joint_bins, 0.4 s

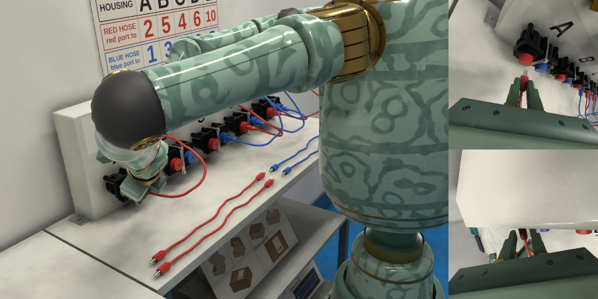R joints 88 -4 -93 57 -97 48 -131, 569 186 209, 21 66 -72, 0 -74 -67, 27. L joints 87 71 -118 113 -144 19 -102, 478 283 95, 56 -41 -72, 0 -87 50, 15. Torso joints 357. Base. Camera -206 843 554, 57 -72 -40, -80 -60 -6

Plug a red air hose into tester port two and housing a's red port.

128 128 128 128 128 128 128 64 120 122 132 122 119 126 137 0 128 128 128 128
